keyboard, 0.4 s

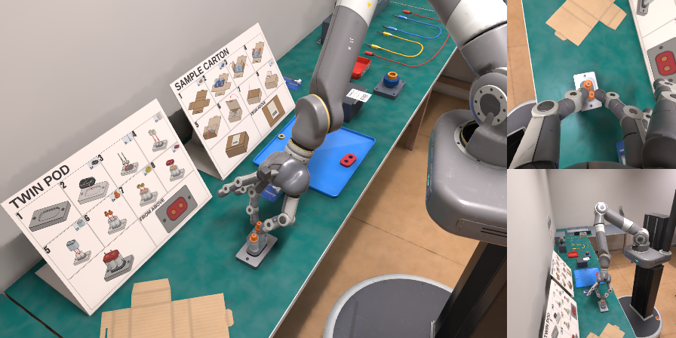R 10 783 664, -43 85 -31, -67 -7 74, 8, tips 0 -17 176, 30 111 168, 0 14 179, -30 111 168. Camera 880, -1 68 73, 100 1 0

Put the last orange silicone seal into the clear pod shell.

> a1 f6 x8
